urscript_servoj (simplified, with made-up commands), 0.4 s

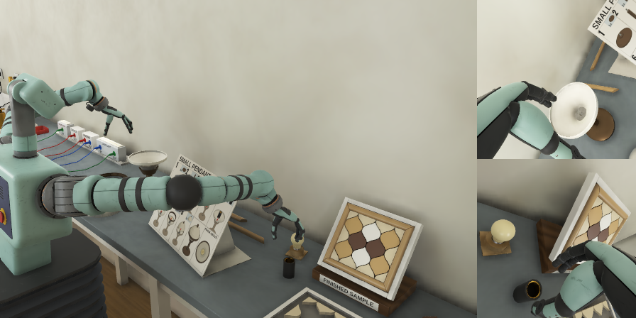R joints 83 80 -90 72 -123 65 -135, 580 -532 135, -4 4 -100, 73 -68 -5, 56, tips 13 5 104, 18 74 106, 4 74 105. L joints 75 88 -42 111 120 -85 45, 481 280 317, 1 0 -100, -91 42 -1, 81, tips 13 11 103, 18 -89 104, 3 -90 105. Torso joints 273. Base. Camera -376 -1302 845, 65 67 -35, 72 -70 0
right: servoj([1.4412, 1.3997, -1.5693, 1.2541, -2.1552, 1.1393, -2.3480])
right: rq_move(78)
right: set_thumb([0.013, 0.005, 0.104])
right: set_index([0.018, 0.074, 0.106])
right: set_middle([0.004, 0.074, 0.105])
left: servoj([1.3022, 1.5377, -0.7385, 1.9336, 2.0858, -1.4853, 0.7800])
left: rq_move(0)
left: set_thumb([0.013, 0.011, 0.103])
left: set_index([0.018, -0.089, 0.104])
left: set_middle([0.003, -0.090, 0.105])
set_torso([0.273])
set_base([0.000, 0.000, 0.0000])

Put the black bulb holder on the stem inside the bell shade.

right: servoj([1.3525, 1.3887, -1.5591, 1.2536, -2.1876, 0.9895, -2.2793])
left: servoj([1.3017, 1.5387, -0.7383, 1.9340, 2.0860, -1.4849, 0.7795])
left: set_index([0.018, -0.089, 0.105])
left: set_middle([0.004, -0.089, 0.105])
set_base([0.000, 0.000, -0.0001])
